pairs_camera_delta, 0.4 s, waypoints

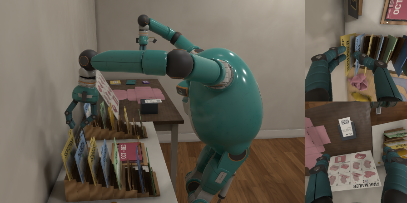R -59 -266 1650, -1 96 28, -3 28 -96, 126, tips 0 -75 146, 12 74 147, -12 74 147. L -253 83 942, -18 95 27, 98 14 15, 18, tips 0 2 142, 12 -33 147, -12 -32 147. Base. Camera 576, 1 -96 -28

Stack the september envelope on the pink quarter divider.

R: position x=+0 y=+0 z=+0 | L: position x=-31 y=+28 z=-56 rotation rx=-0.9 ry=-1.9 rz=+6.1 grip=-1 thumb thumb_x=+0 thumb_y=+0 thumb_z=+0 index index_x=+0 index_y=+1 index_z=+0 middle middle_x=+0 middle_y=+0 middle_z=+0
